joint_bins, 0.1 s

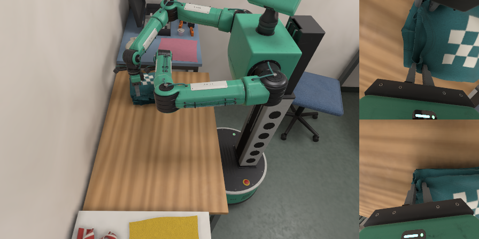R joints 90 25 -107 85 -77 65 44, 627 -62 71, -8 22 -97, 19 -95 -23, 17. L joints 84 3 -100 94 80 -84 103, 494 -98 65, 6 7 -100, 19 -98 -6, 17. Torso joints 627. Base. Camera 499 923 999, -8 -64 -76, -100 6 5

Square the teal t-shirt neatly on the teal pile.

131 125 124 129 126 130 132 26 128 128 128 129 127 130 128 24 127 128 128 128
